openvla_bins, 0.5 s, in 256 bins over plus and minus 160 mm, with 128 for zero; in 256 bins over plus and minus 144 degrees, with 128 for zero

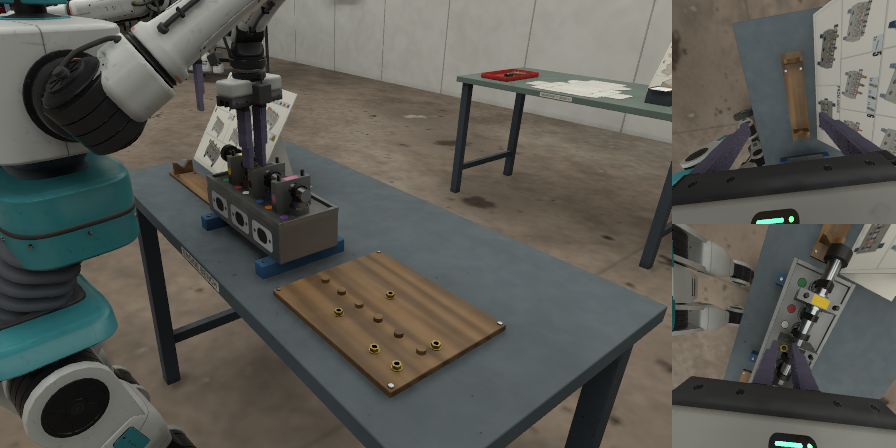R -168 -131 1029, -1 90 43, 64 -32 70, 22. L -412 -293 1276, -1 90 43, 80 -25 54, 128. Base. Camera 504, 1 -90 -43

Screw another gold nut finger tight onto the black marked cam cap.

136 115 107 128 122 125 45 128 128 128 128 128 128 255 128 128 128
